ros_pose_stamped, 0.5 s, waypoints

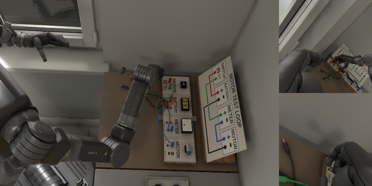R 566 -168 83, 8 -13 -99, 87 50 0, 12, tips 17 28 107, 17 66 108, 6 44 74, -10 40 66, -21 39 60. L 309 166 190, 7 -99 -15, -100 -7 -6, 96, tips 15 12 123, 21 -106 124, 4 -106 125, -13 -107 122, -28 -104 102. Base. Camera -4 -612 1202, 38 34 -86, 73 -68 6
right_pose: {position: {x: 0.5660, y: -0.1679, z: 0.0829}, orientation: {x: 0.499, y: 0.863, z: -0.038, w: 0.069}}
right_gripper: {position: 0.0118}
right_thumb: {thumb_x: 0.0170, thumb_y: 0.0281, thumb_z: 0.1067}
right_index: {index_x: 0.0173, index_y: 0.0662, index_z: 0.1082}
right_middle: {middle_x: 0.0064, middle_y: 0.0436, middle_z: 0.0739}
right_ring: {ring_x: -0.0097, ring_y: 0.0396, ring_z: 0.0655}
right_little: {little_x: -0.0215, little_y: 0.0392, little_z: 0.0595}
left_pose: {position: {x: 0.3095, y: 0.1660, z: 0.1901}, orientation: {x: 0.539, y: -0.532, z: 0.492, w: 0.429}}
left_gripper: {position: 0.0960}
left_thumb: {thumb_x: 0.0150, thumb_y: 0.0120, thumb_z: 0.1231}
left_index: {index_x: 0.0211, index_y: -0.1057, index_z: 0.1242}
left_middle: {middle_x: 0.0040, middle_y: -0.1062, middle_z: 0.1253}
left_ring: {ring_x: -0.0125, ring_y: -0.1069, ring_z: 0.1215}
left_little: {little_x: -0.0281, little_y: -0.1044, little_z: 0.1022}
base: {forward: 0.0000, left: 0.0000, turn_left: 0.000}

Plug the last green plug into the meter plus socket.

right_pose: {position: {x: 0.5153, y: -0.1714, z: 0.0543}, orientation: {x: 0.394, y: 0.891, z: 0.093, w: -0.208}}
right_gripper: {position: 0.0113}
right_thumb: {thumb_x: 0.0169, thumb_y: 0.0275, thumb_z: 0.1070}
right_index: {index_x: 0.0172, index_y: 0.0668, index_z: 0.1082}
right_middle: {middle_x: 0.0064, middle_y: 0.0435, middle_z: 0.0735}
right_ring: {ring_x: -0.0097, ring_y: 0.0398, ring_z: 0.0652}
right_little: {little_x: -0.0213, little_y: 0.0394, little_z: 0.0593}
left_pose: {position: {x: 0.3090, y: 0.1663, z: 0.1902}, orientation: {x: 0.541, y: -0.532, z: 0.491, w: 0.428}}
